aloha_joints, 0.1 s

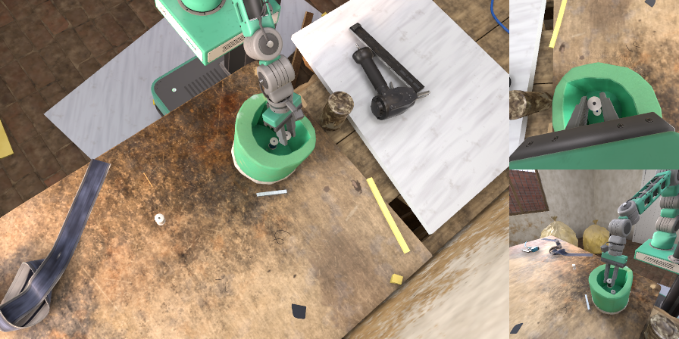R joints -76 16 18 93 -9 34 163, 145 555 183, -6 34 -94, 99 17 0, 27. Torso joints 536. Camera 605 836 1323, -26 -21 -94, -79 61 8
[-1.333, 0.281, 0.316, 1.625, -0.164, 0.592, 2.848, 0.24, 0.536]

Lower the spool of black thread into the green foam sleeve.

[-1.332, 0.310, 0.332, 1.617, -0.160, 0.556, 2.840, 0.19, 0.536]
